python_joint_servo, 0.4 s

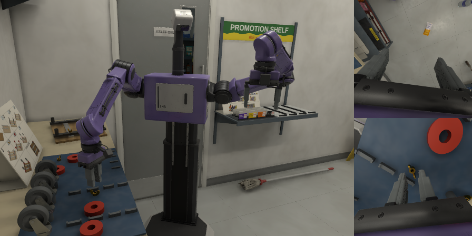R joints 119 -13 -8 65 33 -65 117, 623 -187 72, 0 0 -100, 98 -18 0, 25. L joints 152 68 55 97 58 142 151, 437 392 357, 0 0 -100, 0 100 0, 94. Torso joints 778. Base. Camera 1355 276 550, -94 -20 -27, -21 98 2
right.servo_j([2.084, -0.221, -0.132, 1.136, 0.581, -1.132, 2.034])
right.gripper.move(0.025)
left.servo_j([2.645, 1.190, 0.953, 1.700, 1.008, 2.484, 2.633])
left.gripper.move(0.094)
torso.move(0.778)
base.move(0.000, 0.000, 0.000)

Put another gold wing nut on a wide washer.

right.servo_j([2.067, -0.224, -0.134, 1.136, 0.579, -1.109, 2.026])
